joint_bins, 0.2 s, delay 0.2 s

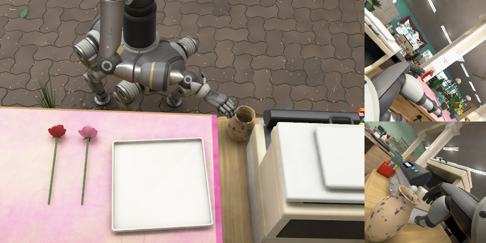R joints 36 30 -40 98 -22 -30 58, 681 -114 166, 58 14 -80, 78 18 60, 40, tips 13 13 104, 17 65 105, 4 66 105, -10 66 102, -23 67 92. L joints 49 31 -10 133 -82 49 -107, 477 33 595, -42 -89 17, -91 42 -3, 81, tips 13 10 103, 18 -89 104, 3 -89 105, -11 -90 102, -24 -88 86. Torso joints 191. Camera 1133 -938 1554, -33 41 -85, 70 71 6

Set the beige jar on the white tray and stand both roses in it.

129 118 127 124 121 125 125 113 128 130 127 128 127 128 128 128 128 128 128 128 128 126 128 128 128 128 128 128 128 128 255 128 128 128 128 128 128 128 128 128 128 128 128 128 128 128 128
